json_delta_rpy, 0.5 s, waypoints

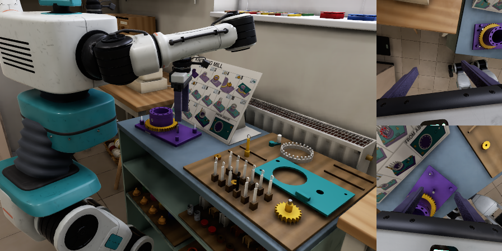R 429 -118 833, 1 1 -100, -91 -41 -1, 92. L 399 324 1007, 0 0 -100, 0 -100 0, 128. Base. Camera -358 -750 1236, 73 55 -41, 61 -79 1

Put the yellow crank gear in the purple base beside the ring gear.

{"right": {"position": {"x": -48.3, "y": -135.6, "z": 3.1}, "rotation": {"roll": -0.2, "pitch": 0.4, "yaw": 0.0}, "grip": 0.53}, "left": {"position": {"x": -0.1, "y": 0.2, "z": -0.2}, "rotation": {"roll": 0.1, "pitch": 0.0, "yaw": 0.0}}}
